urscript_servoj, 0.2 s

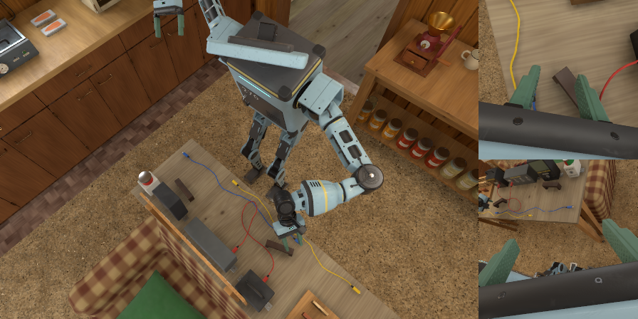R joints 88 122 -20 123 -31 79 12, 229 -369 447, 58 48 -66, 35 -88 -33, 110. L joints 84 71 -73 111 -133 95 101, 475 497 81, 27 52 -81, 89 -45 0, 47. Torso joints 481. Base. Camera 765 553 1308, -31 -34 -89, -67 74 -5
servoj([1.5336, 2.1324, -0.3443, 2.1429, -0.5492, 1.3724, 0.2097]) # right
rq_move(0) # right
servoj([1.4629, 1.2390, -1.2804, 1.9313, -2.3279, 1.6661, 1.7600]) # left
rq_move(147) # left
set_torso([0.481])
set_base([0.000, 0.000, 0.0000])

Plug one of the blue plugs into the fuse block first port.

servoj([1.4474, 1.2299, -1.2695, 1.9507, -2.3086, 1.7745, 1.9142]) # left
rq_move(140) # left
set_base([0.000, 0.000, 0.0001])
